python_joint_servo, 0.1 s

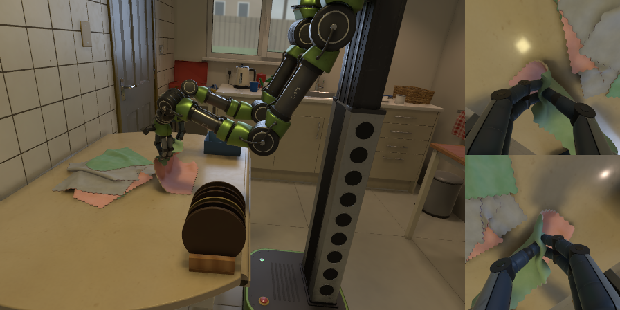R joints -8 18 93 23 -78 145, 613 -101 918, 0 0 -100, -70 -71 0, 0, tips 0 -9 146, 12 5 147, -12 5 147. L joints -9 18 93 23 -78 145, 613 98 918, 0 0 -100, 70 -71 0, 0, tips 0 7 143, 12 -8 145, -12 -8 145. Torso joints 656. Base. Camera 305 1119 1342, 3 -93 -36, -100 -6 6
right.servo_j([-0.144, 0.317, 1.625, 0.406, -1.367, 2.533])
right.gripper.move(0.000)
right.move_thumb(0.000, -0.009, 0.146)
right.move_index(0.012, 0.005, 0.147)
right.move_middle(-0.012, 0.005, 0.147)
left.servo_j([-0.150, 0.319, 1.622, 0.402, -1.368, 2.538])
left.gripper.move(0.000)
left.move_thumb(0.000, 0.007, 0.143)
left.move_index(0.012, -0.008, 0.145)
left.move_middle(-0.012, -0.008, 0.145)
torso.move(0.656)
base.move(0.000, 0.000, 0.000)

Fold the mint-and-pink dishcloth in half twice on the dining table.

right.servo_j([-0.140, 0.353, 1.522, 0.415, -1.304, 2.500])
right.move_thumb(0.000, 0.014, 0.133)
right.move_index(0.012, -0.011, 0.138)
right.move_middle(-0.012, -0.011, 0.138)
left.servo_j([-0.144, 0.354, 1.520, 0.412, -1.305, 2.504])
left.move_thumb(0.000, -0.001, 0.140)
left.move_index(0.012, -0.001, 0.142)
left.move_middle(-0.012, -0.001, 0.143)
